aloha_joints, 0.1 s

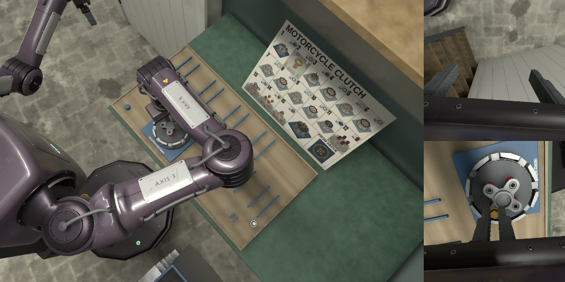R joints 94 33 -109 111 -73 -3 95, 412 -109 110, 1 0 -100, -95 31 -1, 11. L joints 25 12 8 86 17 -114 -58, 545 370 127, 0 1 -100, 50 87 0, 110. Torso joints 829. Base. Camera 221 -412 1056, 21 15 -97, 60 -80 1
[0.445, 0.209, 0.140, 1.504, 0.301, -1.989, -1.017, 1.00, 1.640, 0.573, -1.907, 1.932, -1.270, -0.059, 1.655, 0.10, 0.829, 0.000, 0.000, 0.000]

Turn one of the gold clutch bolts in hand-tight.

[0.451, 0.212, 0.138, 1.510, 0.300, -2.002, -1.015, 1.00, 1.670, 0.568, -1.922, 1.939, -1.262, -0.033, 2.161, 0.00, 0.823, 0.000, 0.000, 0.000]
